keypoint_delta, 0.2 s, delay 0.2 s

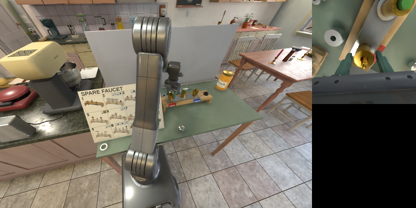R 116 533 614, 0 100 0, 72 0 -69, 53. Base. Head -14 46. Camera 662, 0 72 70, 100 0 0

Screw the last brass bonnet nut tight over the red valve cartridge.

R499500500538499466466499534 B500500500
